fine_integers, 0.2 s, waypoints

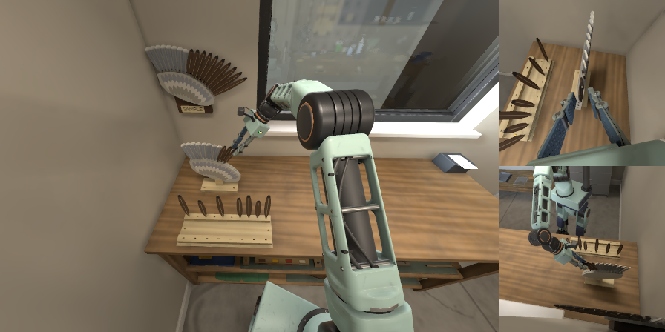R 502 458 266, -23 52 -82, 72 66 21, 30. Base. Head 24 45. Camera -6 168 736, 65 29 -71, 41 -91 0
50175,45771,26563,-9811,-24604,-5723,2999,0,0,0,4172,7845

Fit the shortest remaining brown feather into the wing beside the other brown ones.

49562,42218,29563,-9822,-24603,-5733,3000,31,-64,1,4164,7836
